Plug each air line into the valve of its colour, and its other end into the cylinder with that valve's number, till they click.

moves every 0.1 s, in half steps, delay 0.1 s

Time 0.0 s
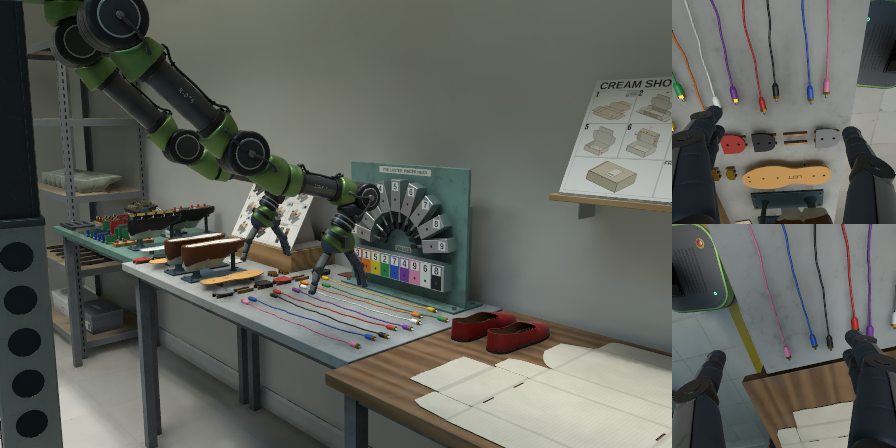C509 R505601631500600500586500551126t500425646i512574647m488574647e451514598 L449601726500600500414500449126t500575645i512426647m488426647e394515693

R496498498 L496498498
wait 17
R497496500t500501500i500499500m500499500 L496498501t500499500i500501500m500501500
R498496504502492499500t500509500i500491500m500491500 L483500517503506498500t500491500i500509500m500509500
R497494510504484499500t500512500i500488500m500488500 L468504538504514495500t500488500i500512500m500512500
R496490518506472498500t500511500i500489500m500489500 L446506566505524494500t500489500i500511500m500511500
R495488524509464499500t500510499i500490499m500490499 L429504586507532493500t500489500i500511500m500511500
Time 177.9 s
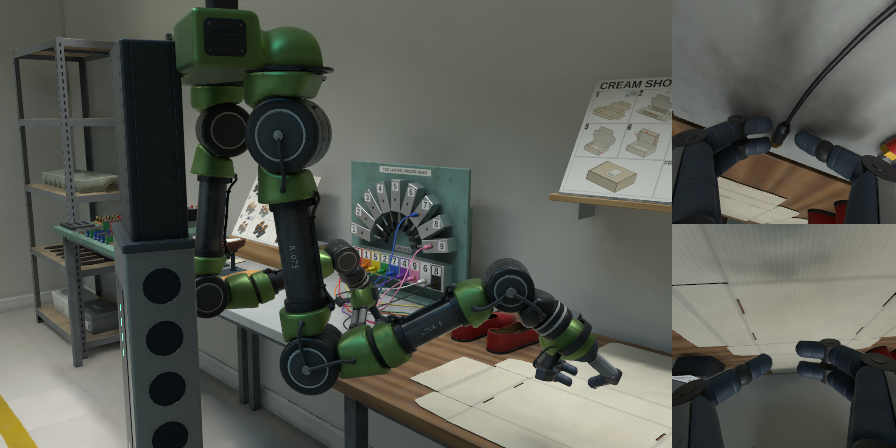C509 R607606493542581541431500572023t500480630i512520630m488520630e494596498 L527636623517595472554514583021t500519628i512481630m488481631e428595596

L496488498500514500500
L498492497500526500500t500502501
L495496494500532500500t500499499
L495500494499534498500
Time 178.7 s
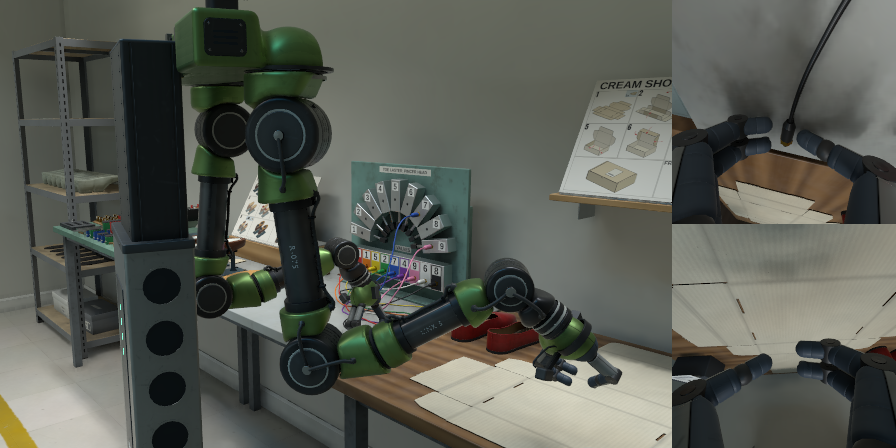C509 R607606493542581541431500572023t500480630i512520630m488520630e494596498 L526635622509594468574515565023t500521630i512481630m488481631e429595596

L497512500
L497510500
hold
hold
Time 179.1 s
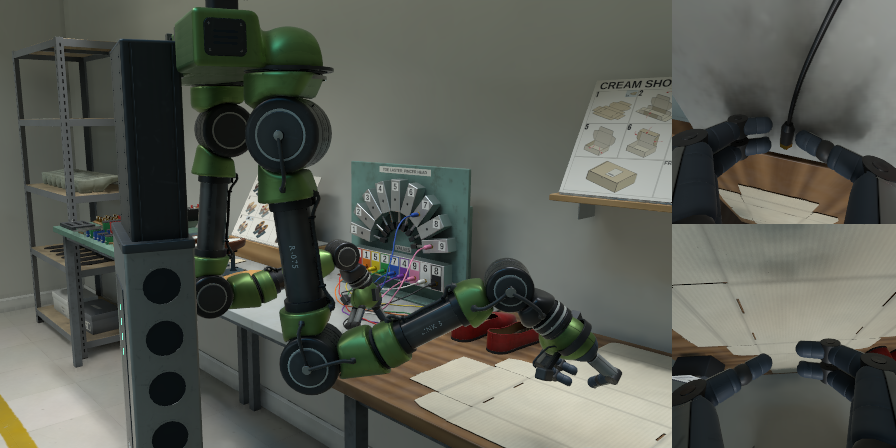C509 R607606493542581541431500572023t500480630i512520630m488520630e494596498 L526636622509594469575514564022t500520628i512481630m488481631e429595596

hold
L496508498t500497501i500505500m500505500
hold
Lt500497501i500505500m500505500
Lt500497502i500505500m500505500
Lt500497502i500505500m500505500
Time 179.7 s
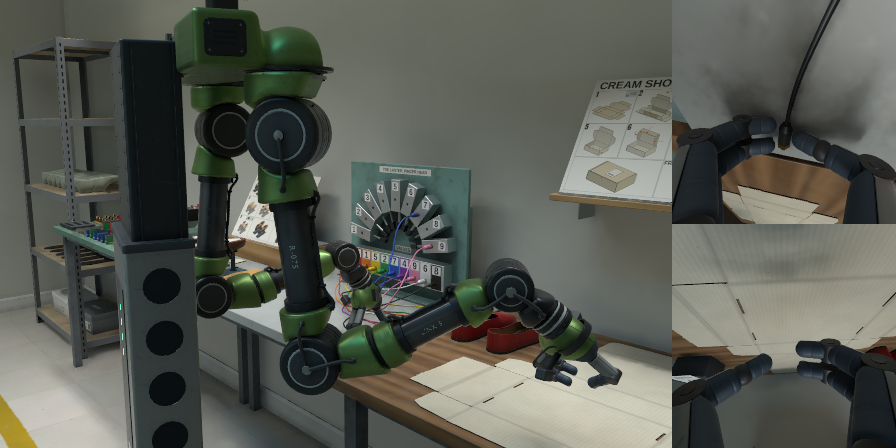C509 R607606493542581541431500572023t500480630i512520630m488520630e494596498 L526636622509595469575514565014t500516628i512485630m488485631e429595596

Lt500497502i500505500m500505500
Lt500497498i500503498m500504498
L494506499t500487490i500511493m500512492
L496504498t500478481i500519487m500519486
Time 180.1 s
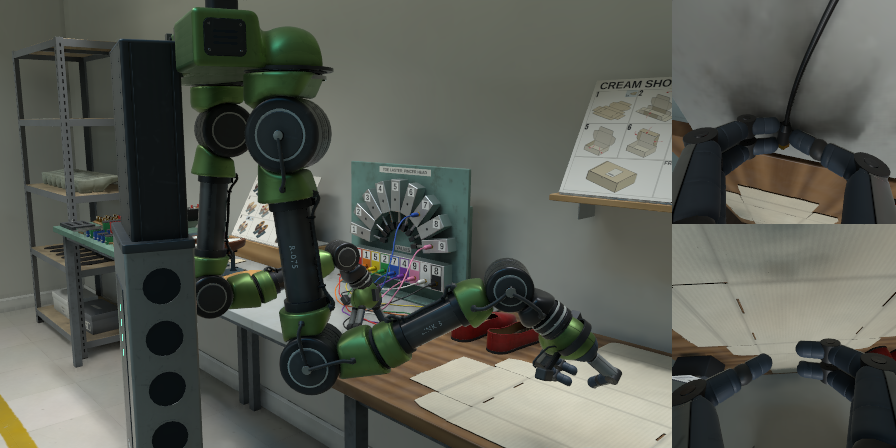C509 R607606493542581541431500572023t500480630i512520630m488520630e494596498 L526636622509594469575514565008t500513628i512488630m488488631e429595596

L497500500t500477479i500520486m500520485
L497492500t500479484i500521487m500521486
L496484501
L497472500t500482488i500519488m500519487
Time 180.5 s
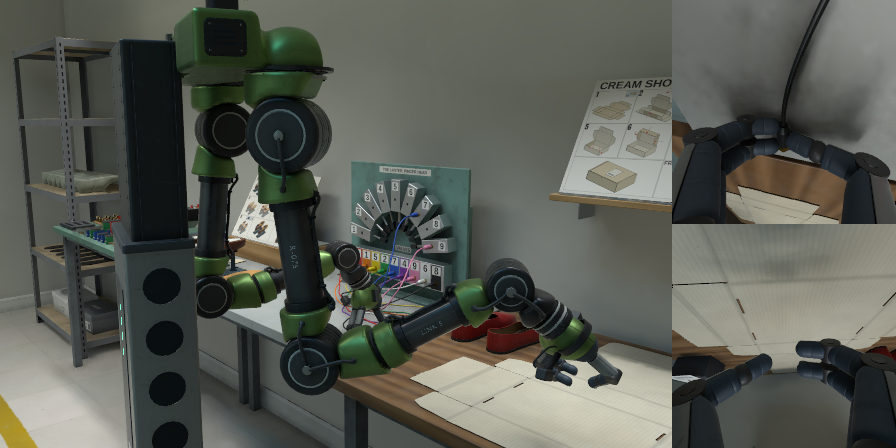C509 R607606493542581541431500572023t500480630i512520630m488520630e494596498 L526636622508594468575515564005t500511625i512488630m488489630e429595596

L498466501t500485491i500517490m500516489
L500464500t500486492i500516491m500515490
L498470501
L498480501
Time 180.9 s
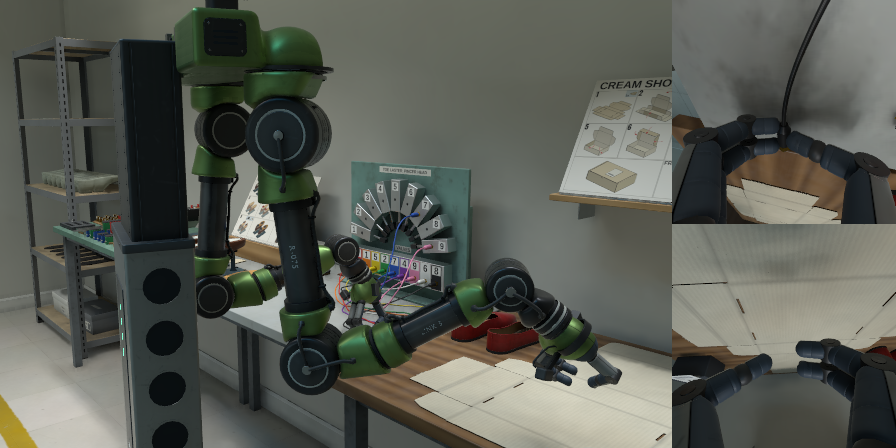C509 R607606493542581541431500572023t500480630i512520630m488520630e494596498 L526632622509594468575515565005t500511625i512488630m488489630e430595596

hold
hold
hold
Lt500487492i500517489m500515489
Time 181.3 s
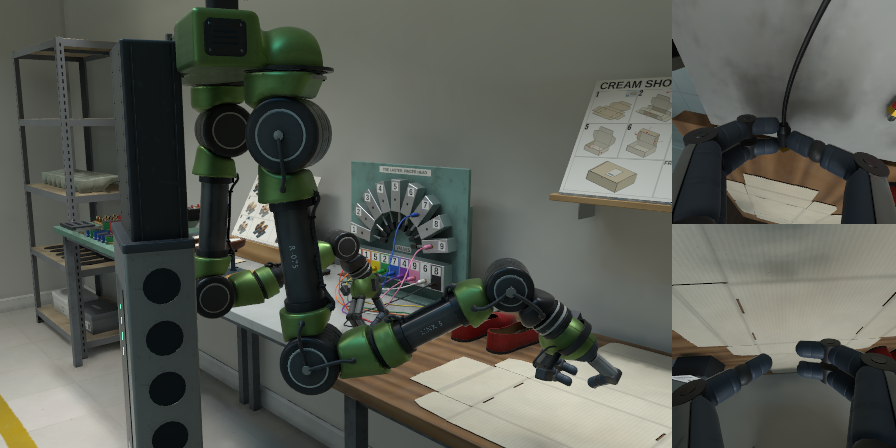C509 R607606493542581541431500572023t500480630i512520630m488520630e494596498 L526629622509594468575515565005t500511625i512488630m488489630e430595596

hold
L500492503503498500500
L505482511507492500500
L510466520514486499500
L515454528520478500500
L520444538526472501500
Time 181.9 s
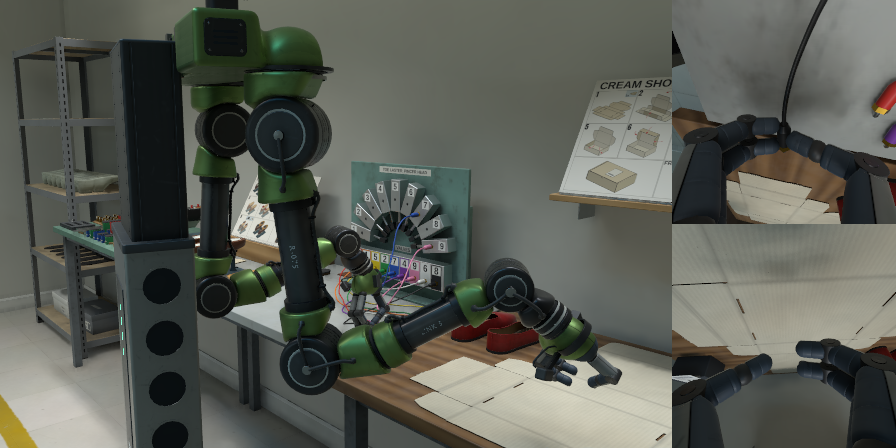C509 R607606493542581541431500572023t500480630i512520630m488520630e494596498 L527626624510596473572512568005t500511625i512488630m488489630e431596597

L524436544531468502500t500487494m500516489
L529430548534464503500
L531428549534462503500
L532428551534462503500
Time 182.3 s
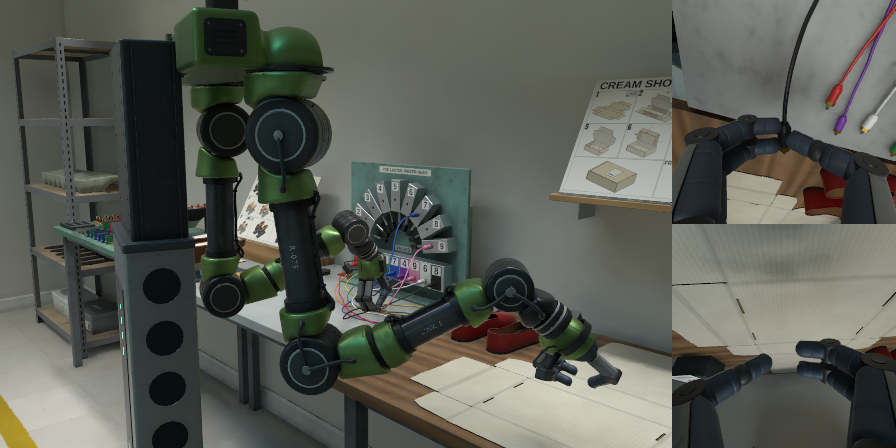C509 R607606493542581541431500572023t500480630i512520630m488520630e494596498 L531617631512599491559500581005t500511626i512489630m488489631e437596599

L532428551534462503500
L535430551536462501500
L536432553536462501500
L537434555536462501500
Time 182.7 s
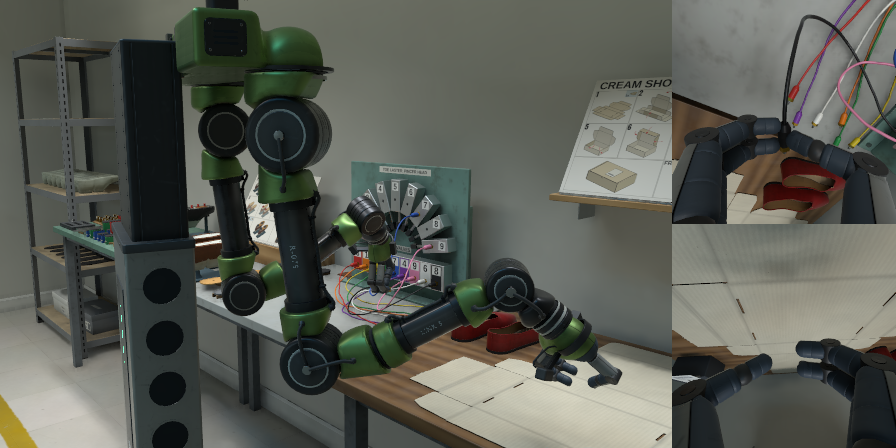C509 R607606493542581541431500572023t500480630i512520630m488520630e494596498 L537606640510599512541485590005t500511626i512489630m488489631e449596602

L539436554534462503500
L540438555535462504500
L541440554537462503500
L541440554537464503500
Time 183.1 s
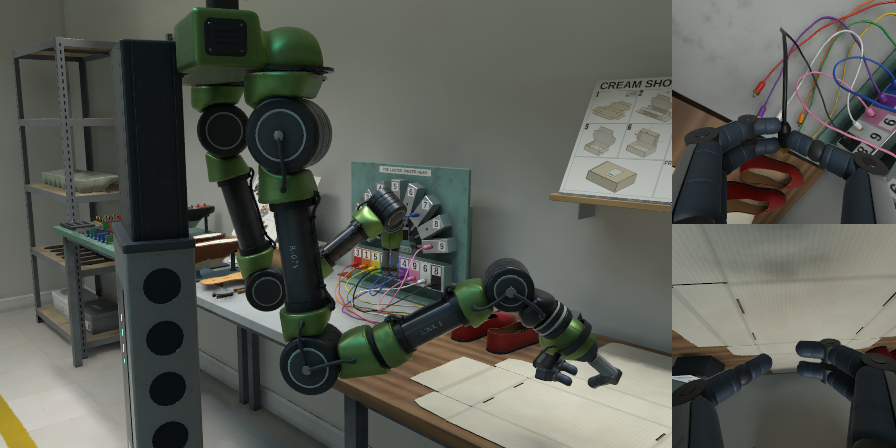C509 R607606493542581541431500572023t500480630i512520630m488520630e494596498 L543595649504595532522468592005t500511626i512489630m488489631e462594604

L543442556536464501500i500516488m500516487
L545444556536464501500
L545448556536462501500
L546448558536462501500
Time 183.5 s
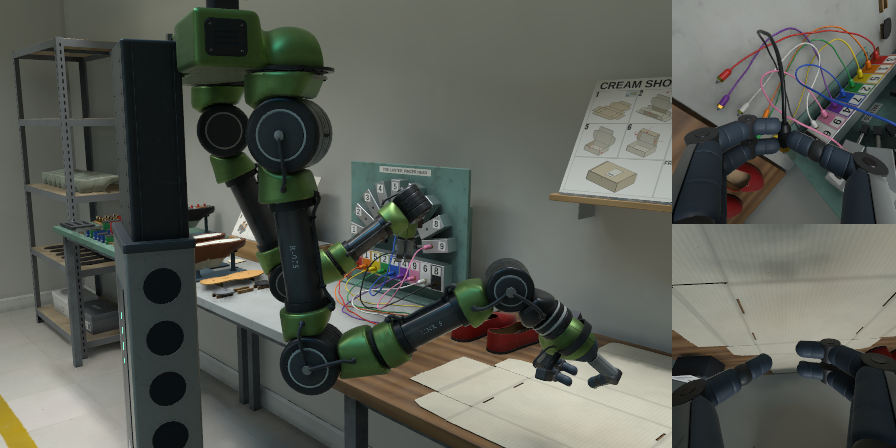C509 R607606493542581541431500572023t500480630i512520630m488520630e494596498 L551585660493585552502448586005t500511626i512489630m488489631e479588606

L548450559536462501500
L550450563536462501500
L550452565534464503500
L550454573534464503500
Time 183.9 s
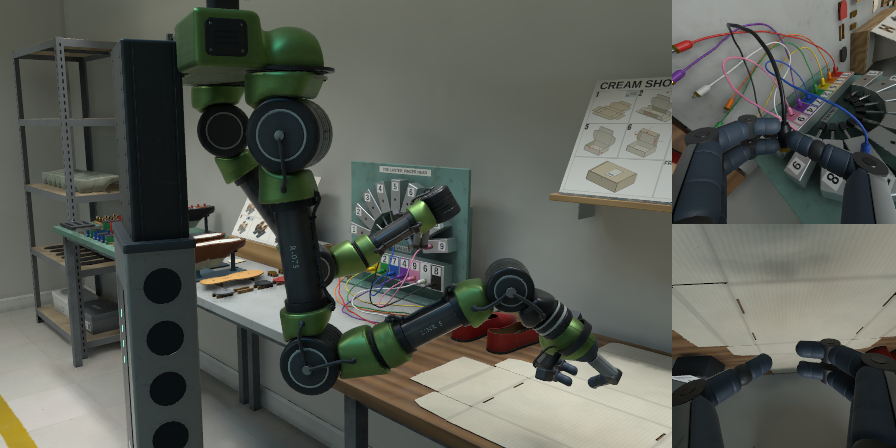C509 R607606493542581541431500572023t500480630i512520630m488520630e494596498 L558578668482575563487435574005t500511626i512489630m488489631e490582608

L547460582534464503500
L537476589534464503500
L518502593530468501500t500488494
L501522588523476501500
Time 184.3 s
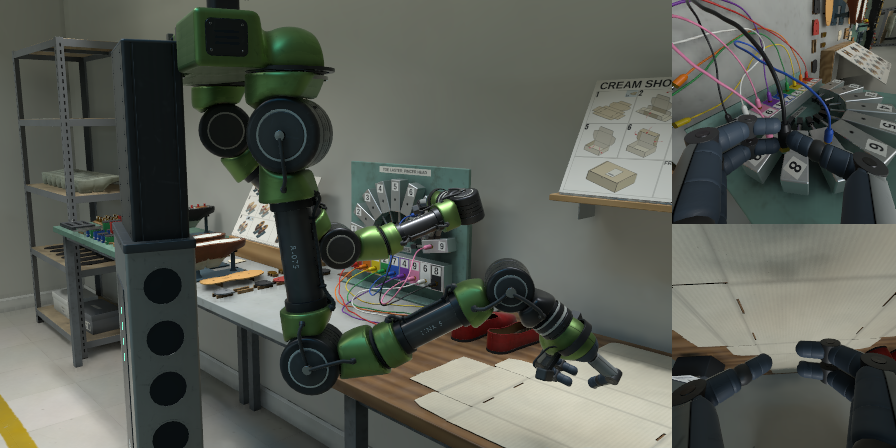C509 R607606493542581541431500572023t500480630i512520630m488520630e494596498 L565573681466562571475422557005t500511626i512489630m488489631e504571613

L489532574
L488528555
L489520535
hold
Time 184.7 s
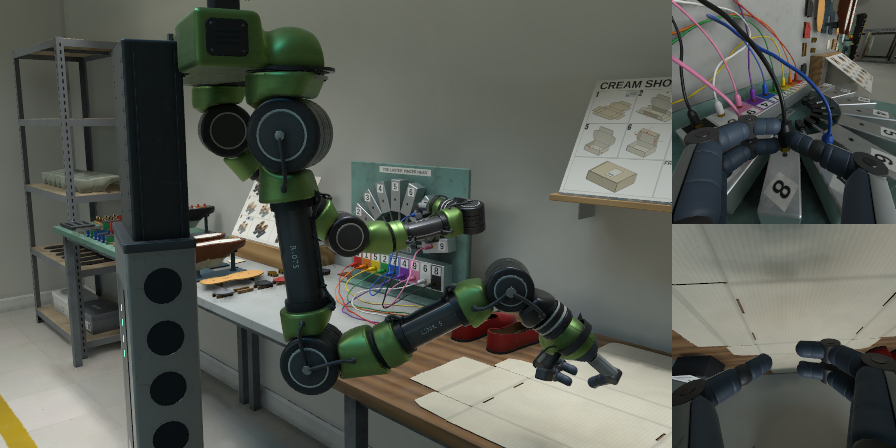C509 R607606493542581541431500572023t500480630i512520630m488520630e494596498 L564577693460557572471418549005t500511626i512489630m488489631e508565620

L494504509
hold
hold
hold
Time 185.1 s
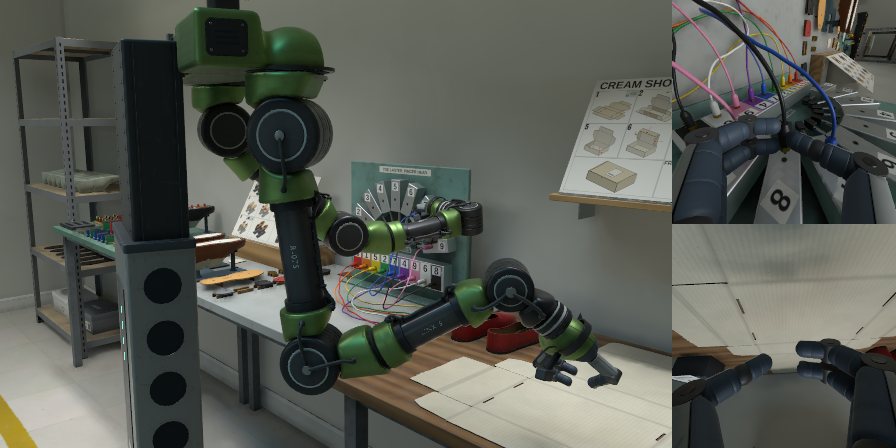C509 R607606493542581541431500572023t500480630i512520630m488520630e494596498 L564578695461557572471418549005t500511626i512489630m488489631e508565621

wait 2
L502500503
L507500510501498502500
L509500513t500488495m500517486
L509500513
L508500511
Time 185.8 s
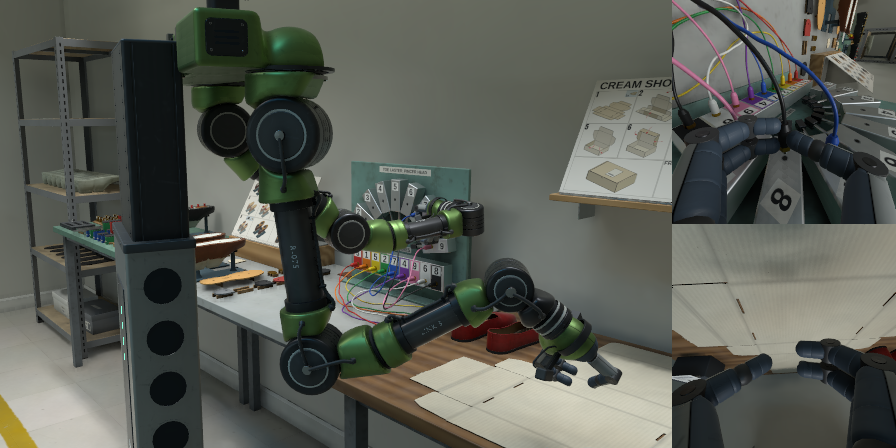C509 R607606493542581541431500572023t500480630i512520630m488520630e494596498 L565578696460556572471417548005t500511627i512489630m488489631e510562622

L510498510
L510498510
L511498512
L511498512
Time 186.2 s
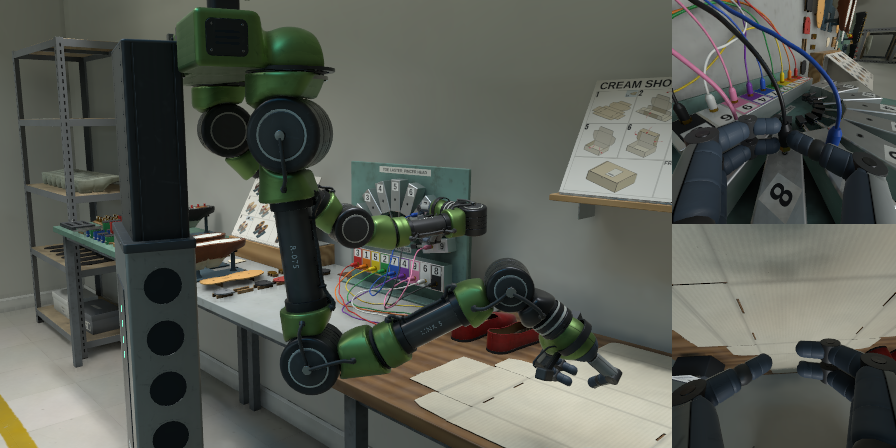C509 R607606493542581541431500572023t500480630i512520630m488520630e494596498 L567579697459556572471417548005t500511627i512489630m488489631e512560623

L513496515t500485492i500518486m500519484
L516498516t500483490i500520484m500520482
L517498517499502498500t500481487i500522482m500522480
Lt500478480i500520486m500520485
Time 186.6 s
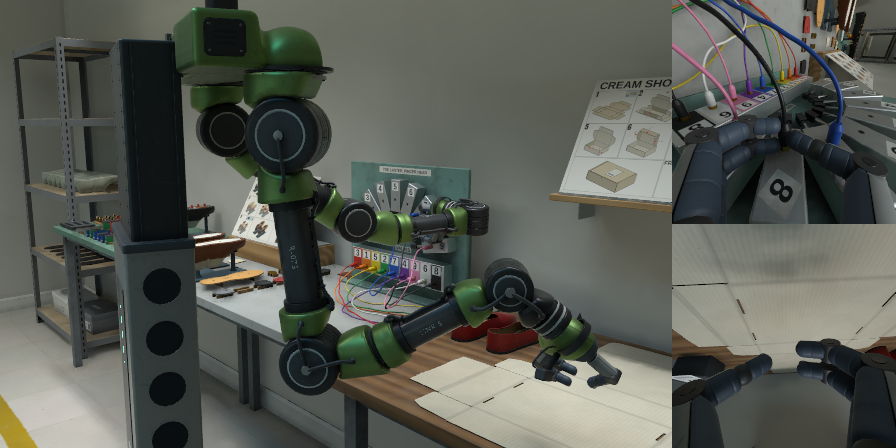C509 R607606492542581541431500572023t500480630i512520630m488520630e494596498 L568578698459556572471417548005t500511627i512489630m488489631e514557624

hold
hold
hold
L502498503
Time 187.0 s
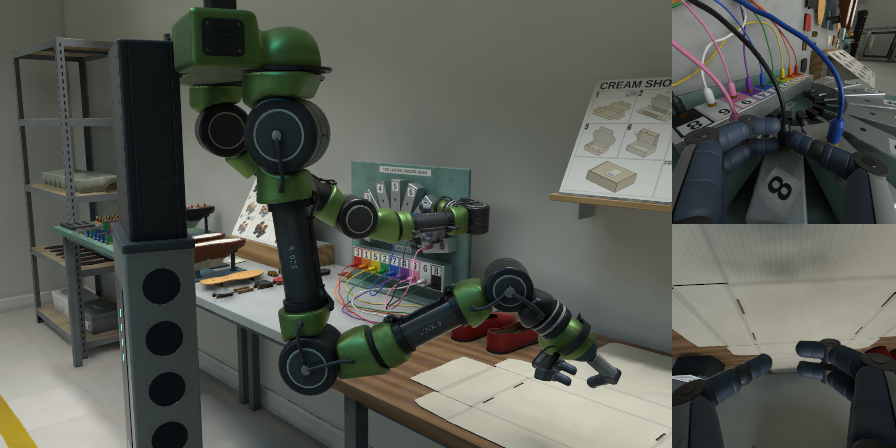C509 R607606492542581541431500572023t500480630i512520630m488520630e494596498 L569578699460557572471418549005t500510626i512488630m488489631e515555625

L497498500
L495498496
hold
L498498497
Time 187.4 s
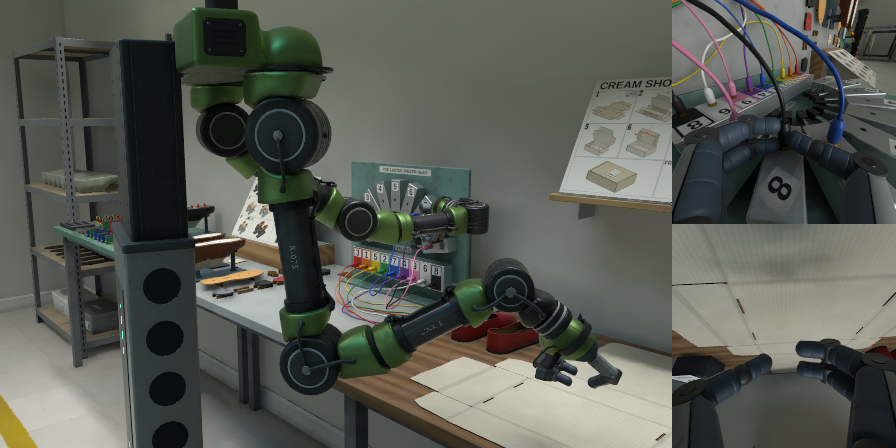C509 R607606493542581541431500572023t500480630i512520630m488520630e494596498 L569578699460557572471418549005t500510626i512488630m488489631e514557624

L499498498
L500498500
hold
hold
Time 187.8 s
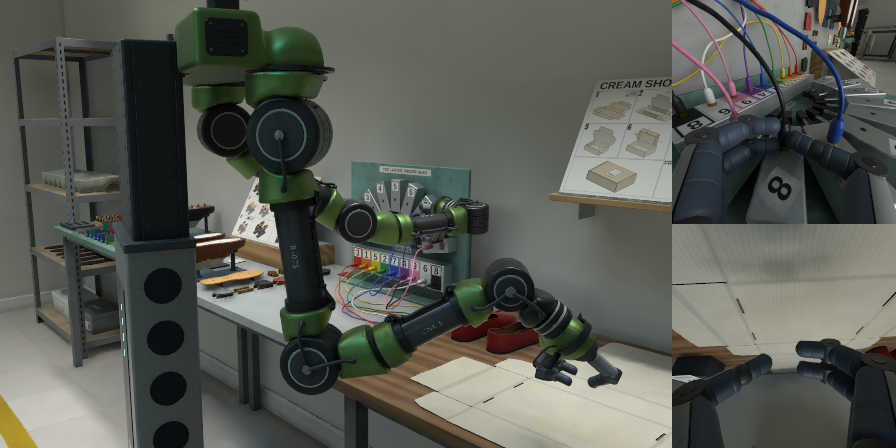C509 R607606493542581541431500572023t500480630i512520630m488520630e494596498 L569578699460557572471418549005t500510626i512488630m488489631e514558624

hold
L499498498t500483487i500516490m500516489
L500498497t500494496i500506497m500506497
L499496496t500501500i500499500m500499500
Lt500502500i500498500m500498500
L500496497t500503500i500497500m500496500
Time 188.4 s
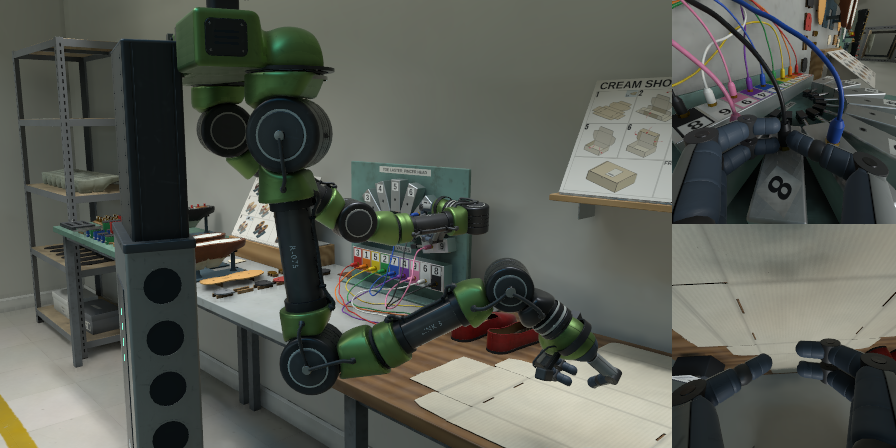C509 R607606493542581541431500572023t500480630i512520630m488520630e494596498 L569578699460557572471418549006t500511626i512488631m488488631e514558624

L502496496t500504500i500496500m500495500
L508488487t500507502i500494500m500492500
L511478475m500492499
L511466453494504499500t500504502i500497500
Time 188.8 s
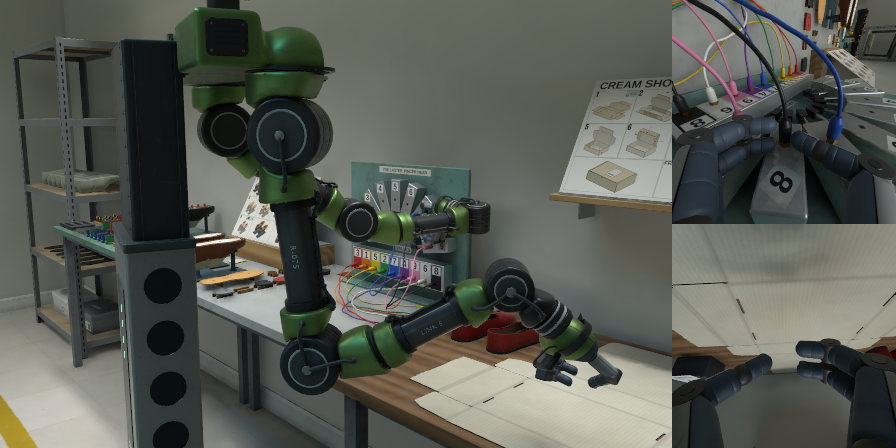C509 R607606493542581541431500572023t500480630i512520630m488520630e494596498 L570578698460557572471418549015t500516627i512484631m488484631e514557623

L505462432490510500500m500498499
L493468411482520498500t500501501m500501500
L478480400475526496500
L463498401469532495500
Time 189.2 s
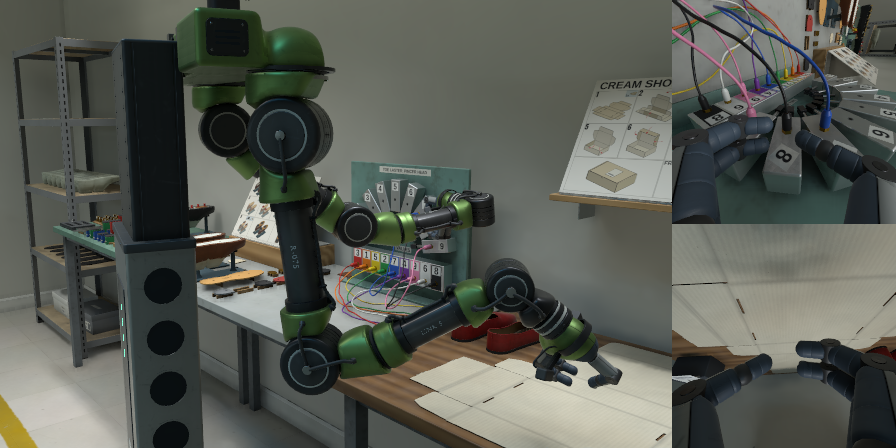C509 R607606493542581541431500572023t500480630i512520630m488520630e494596498 L571573689464560571473420554023t500520629i512481631m488479630e513561619

L453512408467534495500
L450522420465536496500m500501500
L450528430465534496500
L450530437466534497500
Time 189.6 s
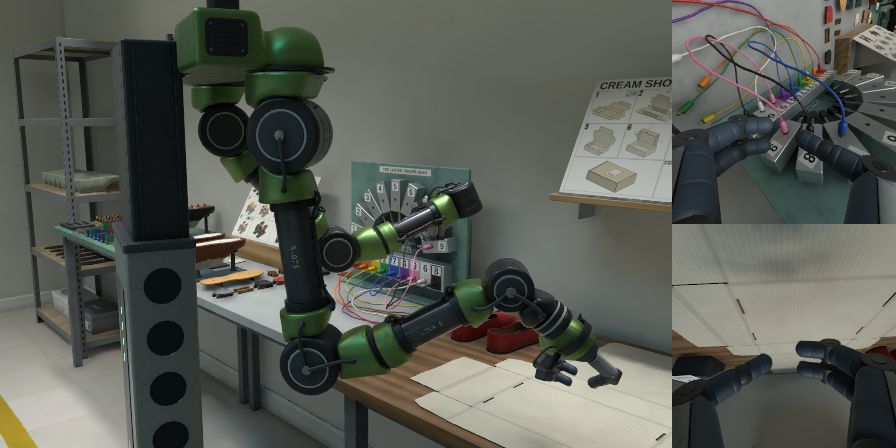C509 R607606493542581541431500572023t500480630i512520630m488520630e494596498 L566574674478573565482432571022t500520629i512481631m488480630e501574611

L451534442468534496500
L452536443467536495500
L451538446465536496500
L453540448465536496500
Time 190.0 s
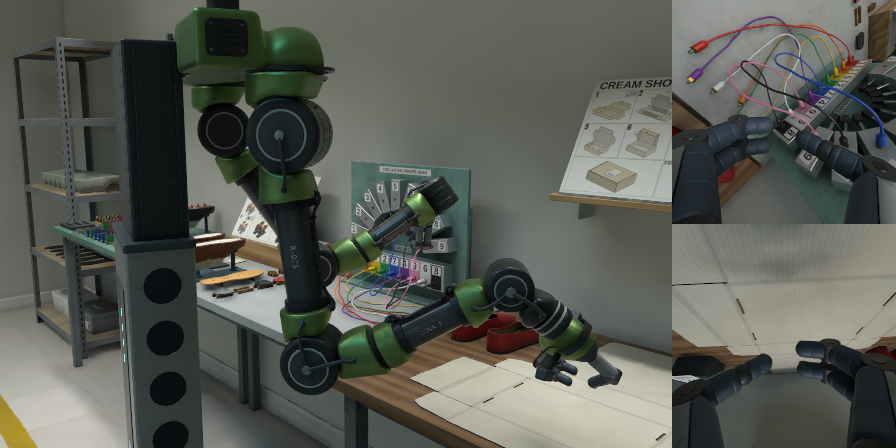C509 R607606493542581541431500572023t500480630i512520630m488520630e494596498 L559580664491584553496447584022t500520629i512481631m488481630e489583608

L454542449465534496500
L457546450465534496500
L458550452465534496500
L458556456465536496500
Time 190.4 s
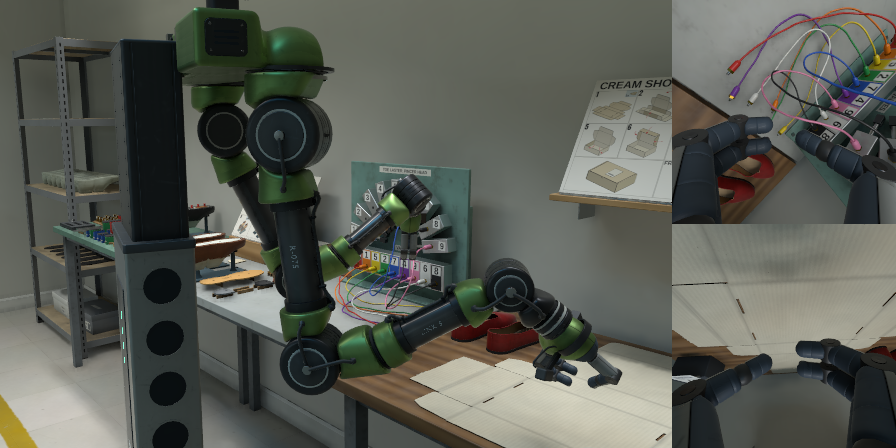C509 R607606493542581541431500572023t500480630i512520630m488520630e494596498 L552587655502593536512464592022t500520629i512481631m488481630e477589607

L456560460465536496500
L457566467465536496500
L457572472464536494500
L459576480464534494500
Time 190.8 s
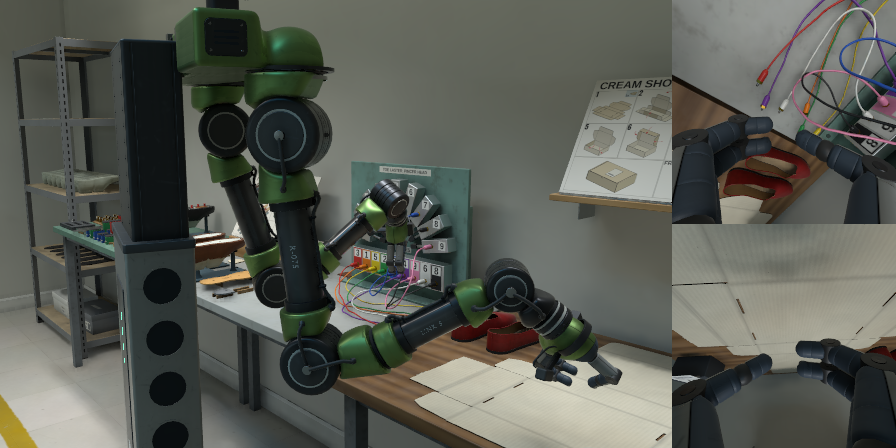C509 R607606493542581541431500572023t500480630i512520630m488520630e494596498 L546596648509598517530481593022t500520629i512481631m488481630e465593606

L460580489464534494500
L462582498467534495500
L466582507467534495500
L471580518467534495500
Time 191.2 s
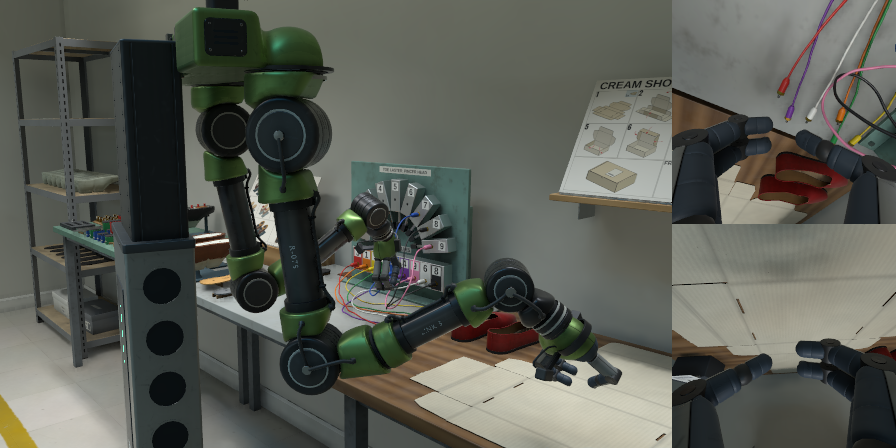C509 R607606493542581541431500572023t500480630i512520630m488520630e494596498 L540609645513599495548498588022t500520629i512481631m488481630e453595605

L479574525468532493500
L483564524474526494500
L487552519479520495500
L491538511488514497500
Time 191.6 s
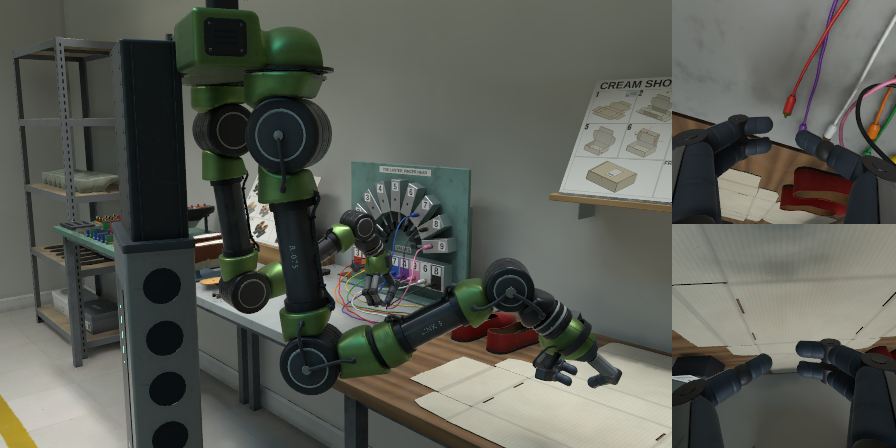C509 R607606493542581541431500572023t500480630i512520630m488520630e494596498 L536623648513596474564512576022t500520629i512481631m488481630e449596605

L495524506
hold
hold
hold
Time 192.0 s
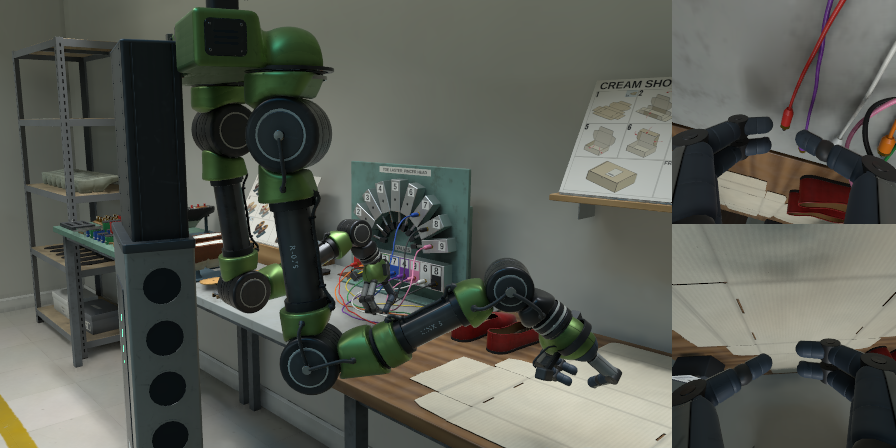C509 R607606493542581541431500572023t500480630i512520630m488520630e494596498 L535627649512594470567514573022t500520629i512481631m488481630e448596606

hold
L499514491
L499528486
L500540483498500501500
L501540487
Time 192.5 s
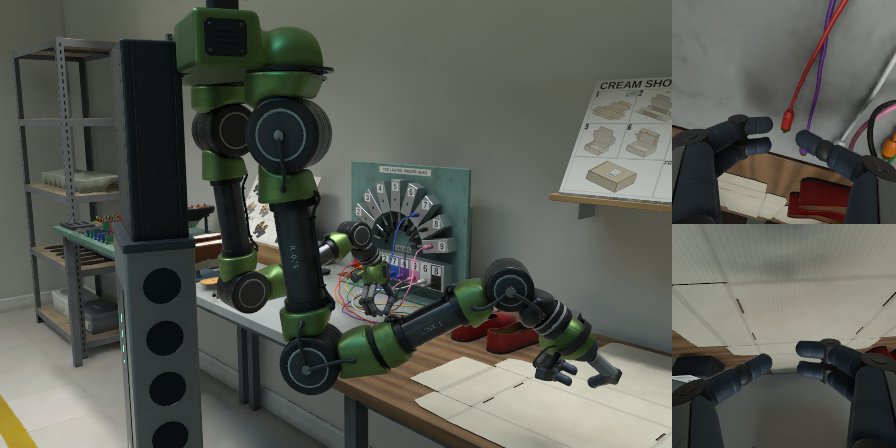C509 R607606493542581541431500572023t500480630i512520630m488520630e494596498 L535628648512595470567514573022t500520629i512481631m488481630e448596605

L499536491
L498528494
L495516494
L491508491
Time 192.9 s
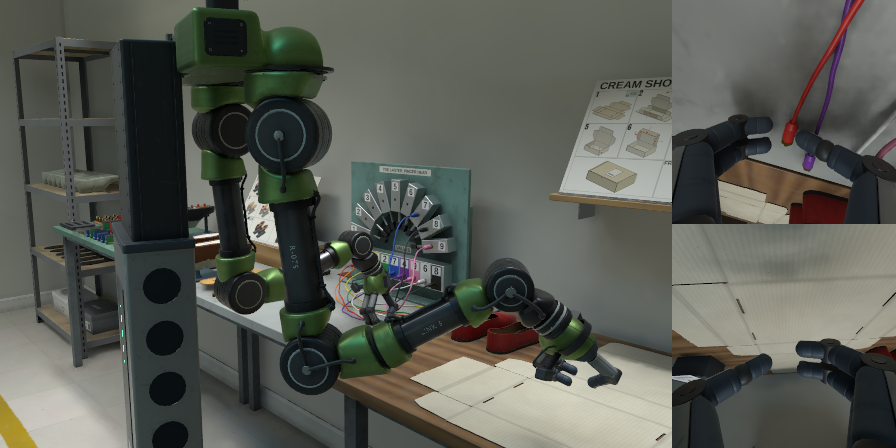C509 R607606493542581541431500572023t500480630i512520630m488520630e494596498 L535635647512594469567515572022t500520629i512481631m488481630e446596604

L487502489
L486500488
L490504493
L493508497
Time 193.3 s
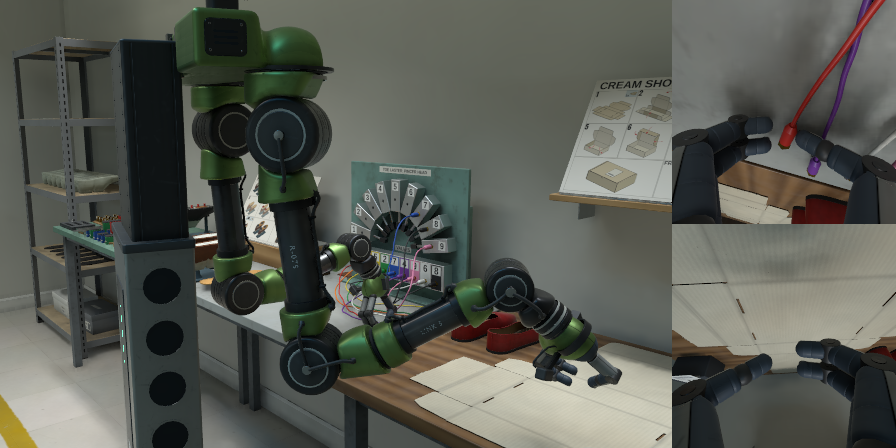C509 R607606493542581541431500572023t500480630i512520630m488520630e494596498 L534636645512594469567515572022t500520629i512481631m488481630e445596603

L496508501
L496508501t500501501
hold
Lt500502502
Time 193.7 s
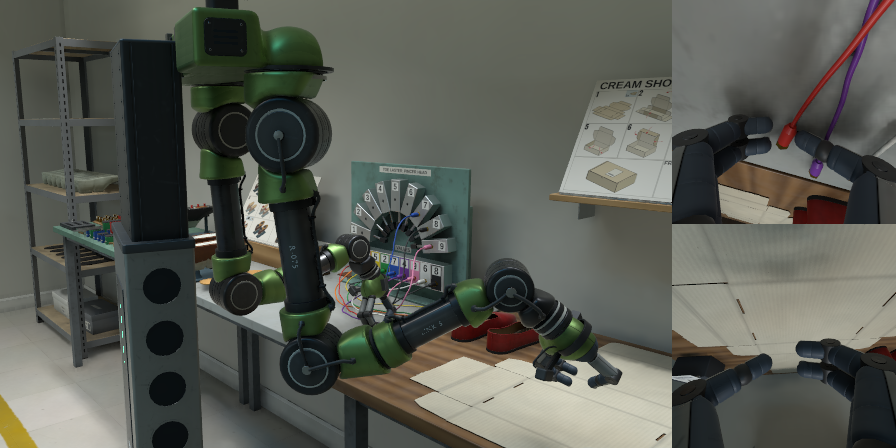C509 R607606493542581541431500572023t500480630i512520630m488520630e494596498 L534636645512594470567515572021t500519628i512481631m488481630e444596602

hold
Lt500503502
L496508501t500497501i500505500m500504500
hold
Lt500497501i500505500m500504500
Lt500497501i500505500m500504500
Lt500497502i500505500m500505501
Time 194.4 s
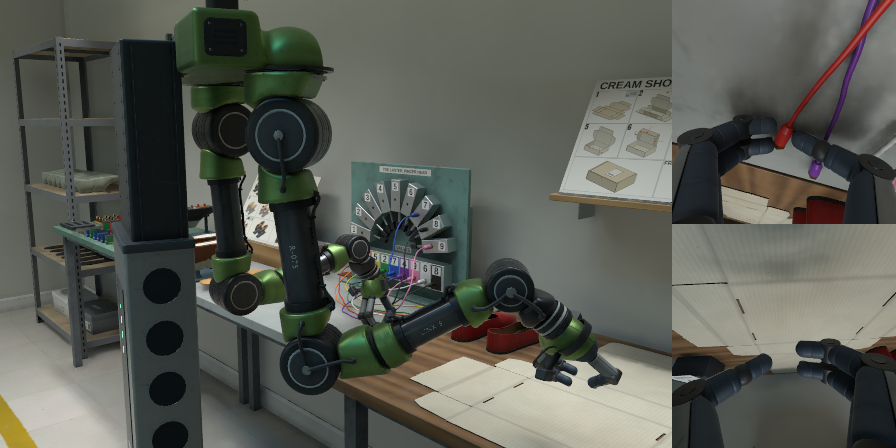C509 R607606493542581541431500572023t500480630i512520630m488520630e494596498 L534636645512594470567514572014t500515628i512485631m488484630e444596602

Li500505500
Lt500497499i500503498m500503498
Lt500487490i500511493m500512492
L497506500t500478481i500518487m500519486
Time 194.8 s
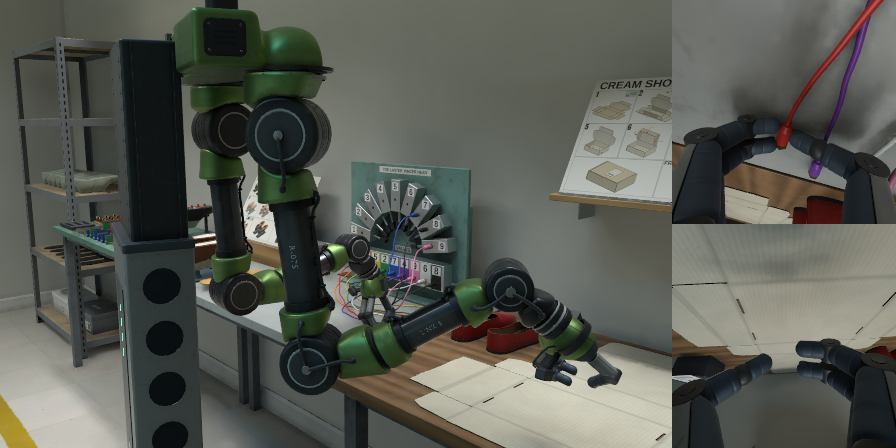C509 R607606493542581541431500572023t500480630i512520630m488520630e494596498 L534636645512594470567515572009t500514629i512488631m488486631e444596603

L497502500t500478480i500520487m500520486
L497496500t500482486m500520487
L497490500
L497480500t500481486
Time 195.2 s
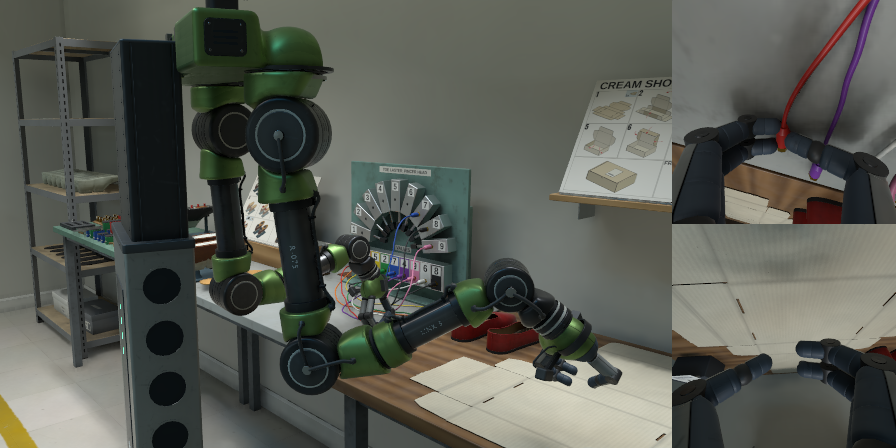C509 R607606493542581541431500572023t500480630i512520630m488520630e494596498 L533636645512594469567515572004t500509624i512489630m488487630e444596602

L499468498t500483488i500518488m500519488
L500464500t500486491i500516490m500516490
L500466500t500486492i500515491m500516491
L498474501
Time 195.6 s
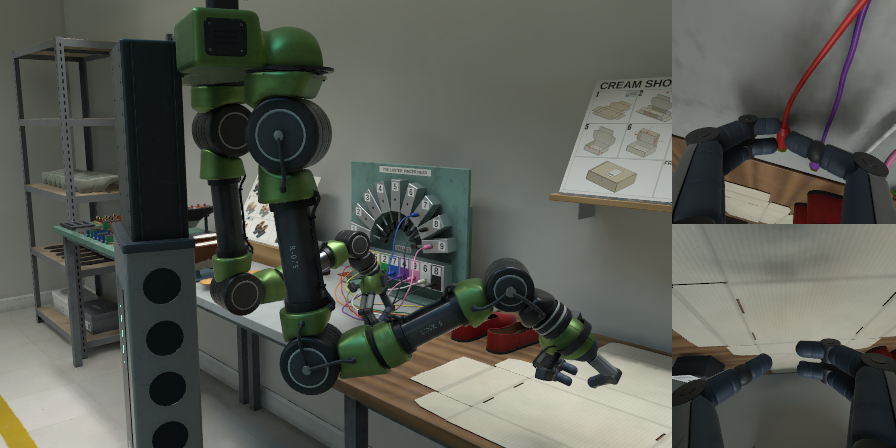C509 R607606493542581541431500572023t500480630i512520630m488520630e494596498 L533633645512594469567515572004t500510624i512489630m488487630e445596603

L497484500
hold
hold
Lt500485490i500516490
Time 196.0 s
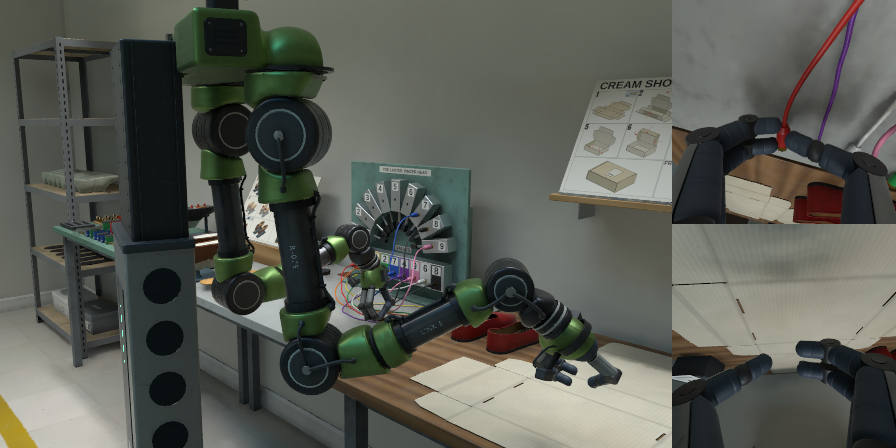C509 R607606493542581541431500572023t500480630i512520630m488520630e494596498 L533629645512594469567515572004t500509625i512489631m488487631e445596603

hold
L497496502
L487484512503494500500
L471466525506486501500
L452444542510476503500
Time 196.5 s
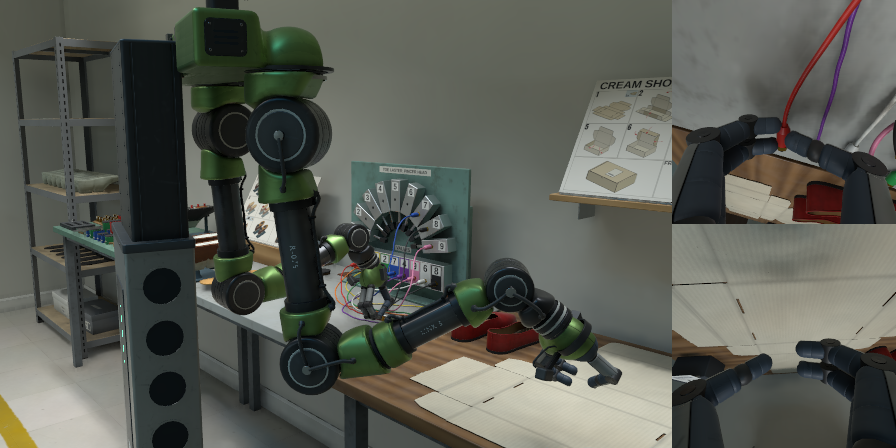C509 R607606493542581541431500572023t500480630i512520630m488520630e494596498 L533628646512595470566515573004t500509625i512489631m488487631e445596603

L436426556511468505500
L427414567514462505500
L424408577514458505500t500483488i500518488m500518489
L428406584514456505500t500481485i500520486m500520487
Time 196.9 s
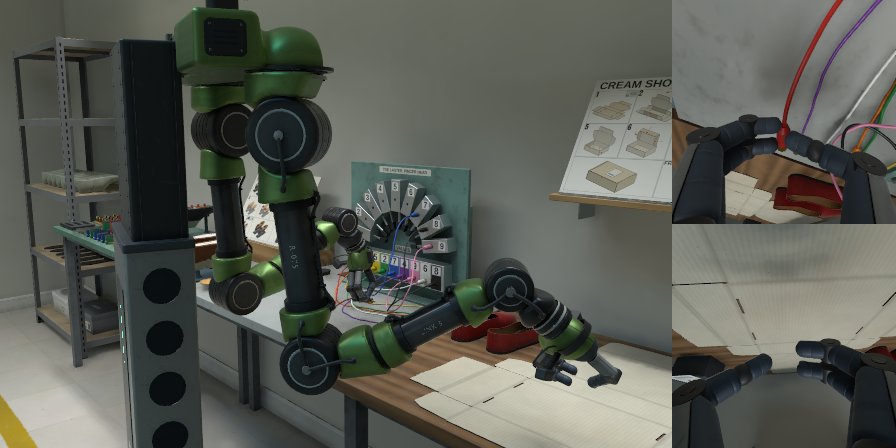C509 R607606493542581541431500572023t500480630i512520630m488520630e494596498 L523617655515596478552511585004t500509625i512489631m488487631e444596603

L429406590514456505500t500479483i500522484m500522485
L435406594516456506500
L440408598516456506500
L446408603516456506500
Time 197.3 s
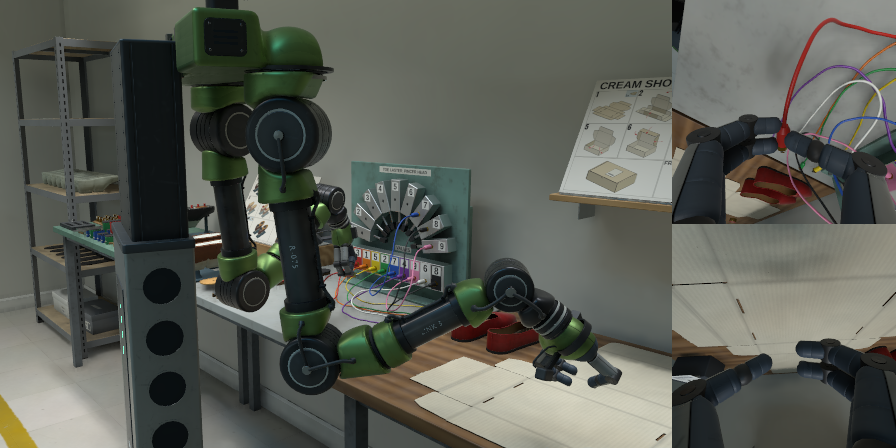C509 R607606493542581541431500572023t500480630i512520630m488520630e494596498 L513602670517598489530505595004t500509625i512489631m488487631e447596607

L451410607515456507500
L462412611515456507500
L475414612515456507500
L496414614515456504500
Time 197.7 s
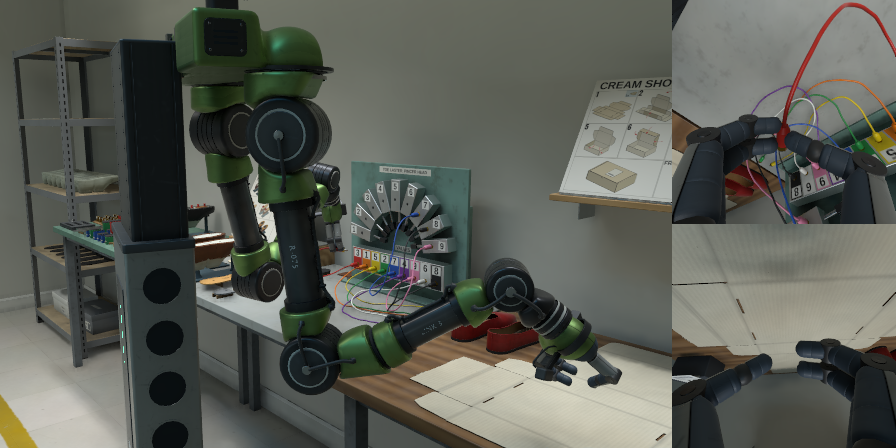C509 R607606493542581541431500572023t500480630i512520630m488520630e494596498 L505587689514599503503497600004t500509625i512489631m488487631e458592622

L517414613515456504500t500480484i500521485
L538416611516456506500t500483487i500519487m500519488
L552416606516456506500t500485490i500516489m500517490
L560418604516456506500t500484489i500517489m500518489
